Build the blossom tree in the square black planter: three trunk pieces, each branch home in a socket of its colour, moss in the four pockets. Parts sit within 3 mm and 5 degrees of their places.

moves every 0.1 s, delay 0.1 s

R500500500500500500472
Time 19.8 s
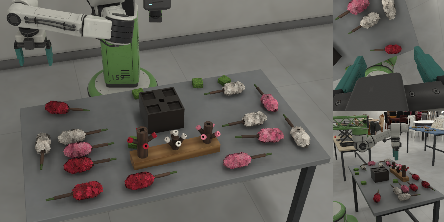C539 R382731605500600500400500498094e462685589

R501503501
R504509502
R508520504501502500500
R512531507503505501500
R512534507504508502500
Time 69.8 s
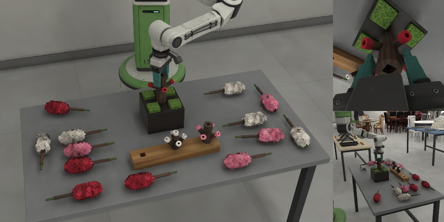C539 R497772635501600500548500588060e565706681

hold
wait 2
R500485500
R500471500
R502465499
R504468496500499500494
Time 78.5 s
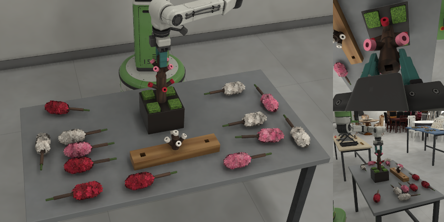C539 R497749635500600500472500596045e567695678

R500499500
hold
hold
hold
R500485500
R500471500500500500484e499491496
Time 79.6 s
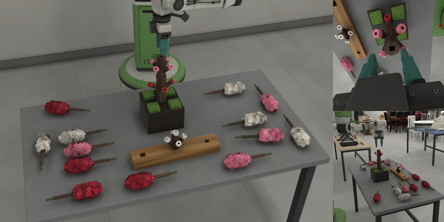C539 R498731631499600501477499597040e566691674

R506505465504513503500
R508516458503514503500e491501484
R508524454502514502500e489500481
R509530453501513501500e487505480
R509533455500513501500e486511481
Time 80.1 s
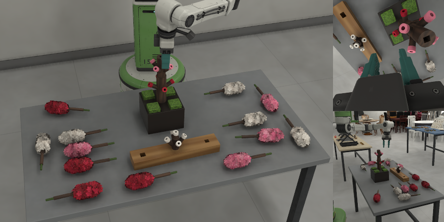C539 R501738612496600507499493600040e562691667

R510536458499513501500e485513482
R510539460498513501500e485514484
R511542463498514500500
R512545466497514500500
R512548470496514499500
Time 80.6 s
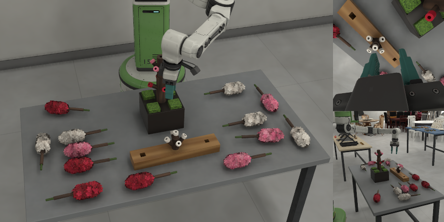C539 R507758592496600508523493597040e554698658

R511549474495514499500
R509549480495514498500
R508546485495512498500
R505536492496508498500
R502524497
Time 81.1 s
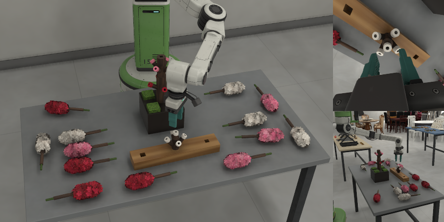C539 R512782581499600502545499589040e546709654

R500511499
hold
hold
hold
R500509500
R500518500
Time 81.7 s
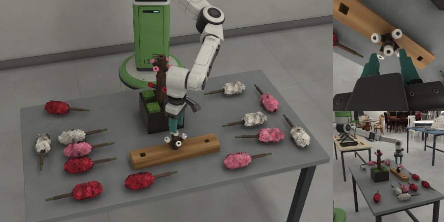C539 R512787580500600500546500589040e545712654

R499522501
R500520501499500500471
R500516500
R500512500
R499506500
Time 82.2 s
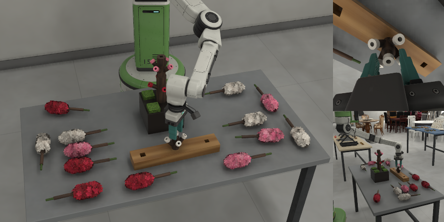C539 R512796580500600500546500589039e542717655

hold
hold
hold
hold
R500490500
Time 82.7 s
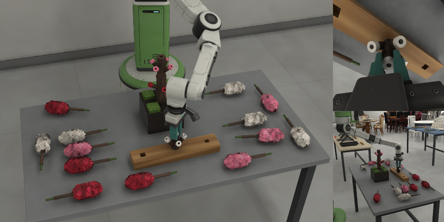C539 R512798580500600500546500589020e542718655

R500481500
R500473500
R500468501e510481499
R500459501
R500452501
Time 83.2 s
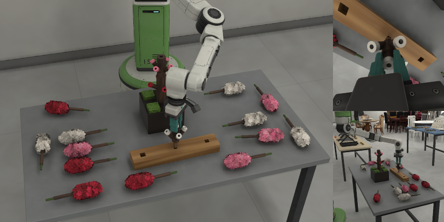C539 R512786580500600499546501589020e545713655

R498447504
R498444507
R497443512e513472504
R495444516e513471505
R494446522e514474509
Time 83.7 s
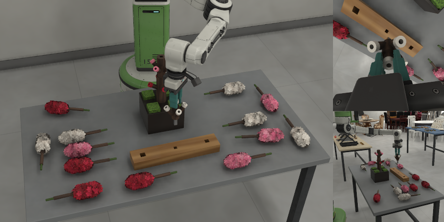C539 R511758584500600499546501589020e551700656

R492449526500500500500e514476511
R491451530498500500500e513483513
R490454533497501500500e512494515
R490457536496501500500e511502516
R489460539495500500500e510501515
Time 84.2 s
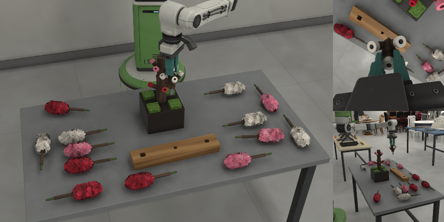C539 R506732599500600495547504588020e558690662

R488463542494500499500e510500515
R487466545494501499500e508499513
R487471548496501500500e506501511
R487478549
R489487545505501501500
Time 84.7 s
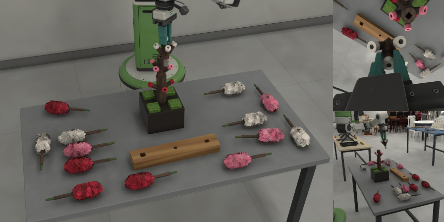C539 R500715622501599486548512587020e563690669

R491496538511501501500
R494502523511500501500
R497505511508500501500
R499504504
R499502501502500500500
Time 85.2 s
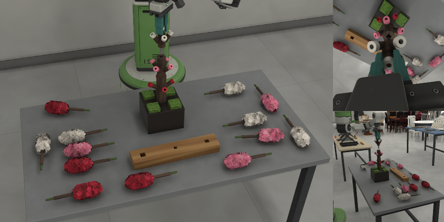C539 R497714635500600499548501588020e563690670

hold
hold
hold
R500503500e502497503
R500507500500501501500e505497507
R500510501e503501506
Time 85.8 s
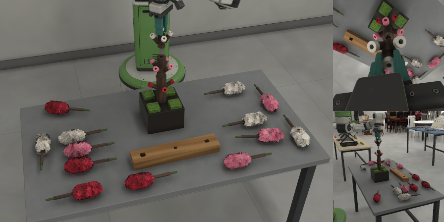C539 R497715635500600500548500588020e563690670

R500511500e501503504
R499513500e504501506
R500515500e503501506
R500519500e502501506
R500522500500499500500e503504507
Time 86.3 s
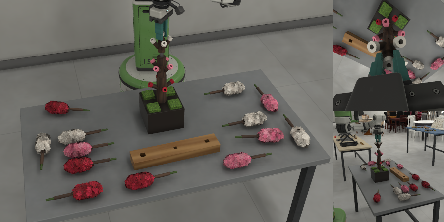C539 R497720635500600500549500587020e565690673

R500521500e502503506
R500517500e502502505
R500511500e501500503
hold
hold
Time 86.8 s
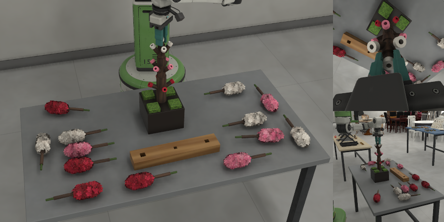C539 R497726635499600500548501588020e566689675

hold
R500505500500500500520e500508501
R500501500e497510498
R500500500
hold
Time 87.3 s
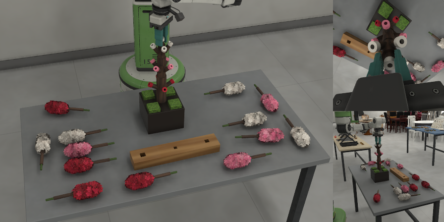C539 R497726635500600500548500587029e566691675

hold
R500499500
hold
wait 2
R500485500e499497496
R500472500500500500492e495499490
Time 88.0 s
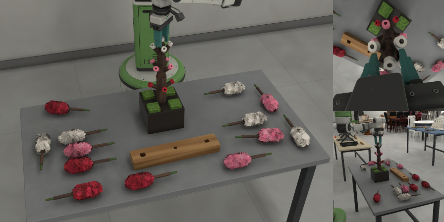C539 R497726635499600500548500588040e566691675

R501472500e495498490
R502482500e499495496
R502491500e499495498
Re499498499
hold
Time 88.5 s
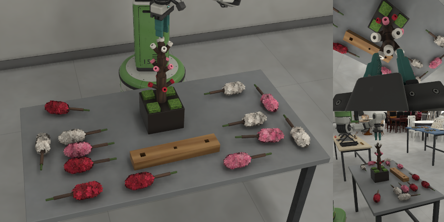C539 R498715635499600500548500588032e565689672

hold
hold
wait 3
Re497510497
hold
hold
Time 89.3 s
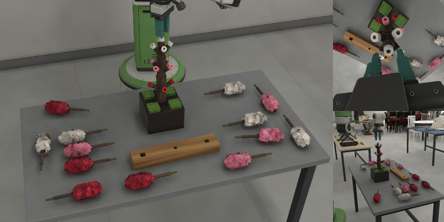C539 R498715635499600500548501588032e564691671

hold
hold
B501502500
B506508500
B515517500
B523526500
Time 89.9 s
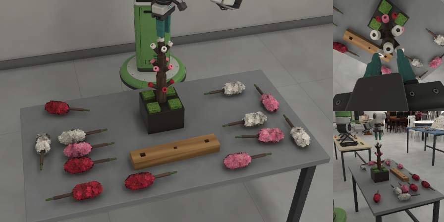C539 R500715634500600500548501588032e565692670

B529533501
B532537501
B533539500
B532538500
B529533501
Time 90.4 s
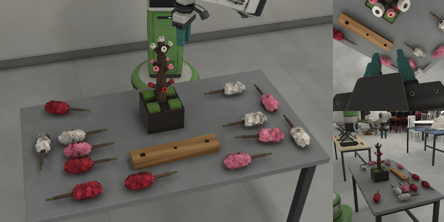C539 R522716616499600500548500588032e588692651

B523526501
B515518500
B507508500
hold
hold
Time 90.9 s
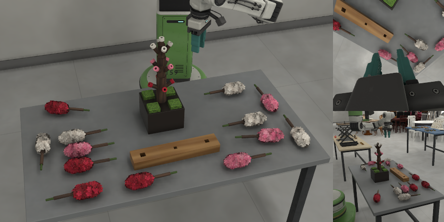C539 R530716609499600500548500588032e596692644

hold
hold
hold
R505504498e503495506
R511510494e508497513
R519521490499499499500e510497520
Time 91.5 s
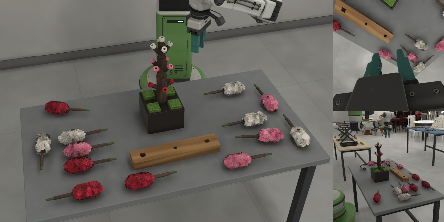C539 R531716608500600500548500588032e596691645

R525531487498497497500e511500523
R529537485497493494500e510499522
R531540483496490491500e507503516
R532540481495488490500e504503511
R531541481495488491500e502503507
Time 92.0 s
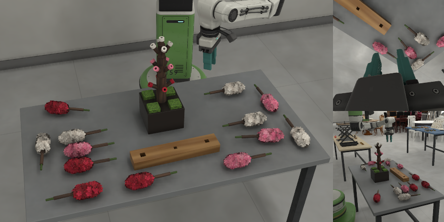C539 R544732601508600497540500592032e601691655

R531540480496488491500e501502503
R531539480497489492500e499503499
R530539479497489492500e497506495
R530539480497489493500
R529539479498489493500
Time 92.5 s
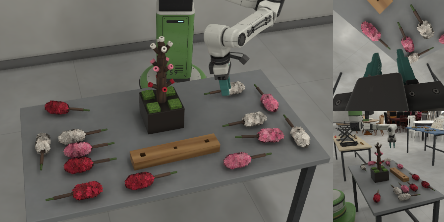C539 R560753591524597494520501598032e601693656

R529539479498489493500
R529539479499489493500
R529540480499488494500
R528540481500488494500
R528541482501487493500
